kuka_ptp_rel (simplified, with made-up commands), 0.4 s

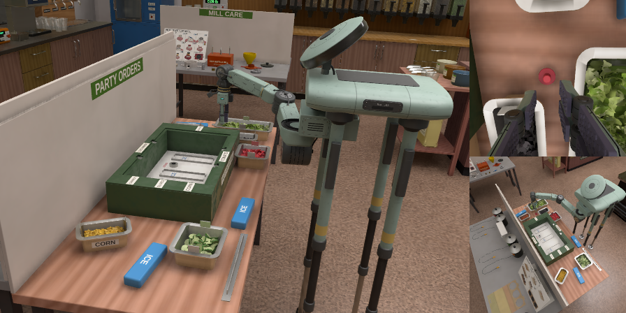R joints 84 102 -83 57 -84 102 -25, 599 -529 119, 0 0 -100, -1 -100 0, 28. Torso joints 568. Base. Camera 258 1535 829, 12 -91 -40, -99 -15 5

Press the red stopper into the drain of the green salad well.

PTP_REL {A1 1.71, A2 -4.87, A3 -2.64, A4 4.27, A5 -2.35, A6 -5.03, A7 1.71}
